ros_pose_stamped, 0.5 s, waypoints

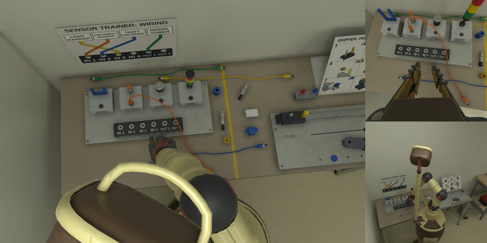R 315 313 186, 33 26 -91, 53 -84 -5, 32. Camera 77 146 1485, 25 8 -96, 30 -95 0
pose: {position: {x: 0.3155, y: 0.3126, z: 0.1862}, orientation: {x: -0.939, y: -0.267, z: -0.200, w: 0.083}}
gripper: {position: 0.0316}

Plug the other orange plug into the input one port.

pose: {position: {x: 0.3172, y: 0.1886, z: 0.1562}, orientation: {x: -0.920, y: -0.388, z: 0.057, w: 0.009}}
